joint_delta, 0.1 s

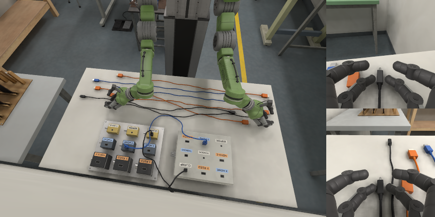R joints -7 -23 76 28 86 106 -25, 479 -370 854, 6 -86 -50, -100 -7 0, 35, tips 18 -26 131, 18 26 131, -18 17 146, -18 -16 146. L joints 9 -22 60 52 95 88 -34, 484 467 855, 14 85 -50, 99 -17 0, 36, tips 18 26 130, 18 -26 131, -18 -16 146, -18 16 146. Torso joints 704. Base. Camera 864 5 1580, -46 -9 -89, -14 99 -3

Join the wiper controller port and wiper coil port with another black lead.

R501504491499504494507501t500500500i500501500m500501499r500499499 L501501495498501495507501t500500500i500499500m500500500r500500500 B500500500
